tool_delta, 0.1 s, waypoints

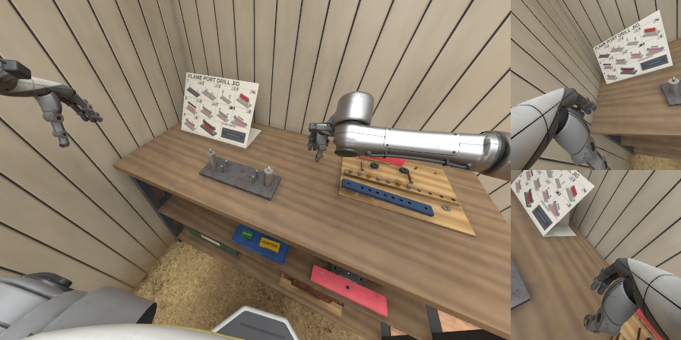R 218 386 493, 0 100 0, 2 0 100, 47, tips 13 19 134, 26 82 136, 7 82 135, -11 44 71. L -459 234 400, 0 100 0, 12 0 -99, 104, tips 9 10 133, 25 -112 135, 6 -113 135, -11 -113 131. Base. Camera 517, 0 69 72, 100 0 0

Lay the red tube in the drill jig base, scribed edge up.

R427527500499500513501t500500500i500500500m500500500r500500500 L500500500500500501500 B500501500
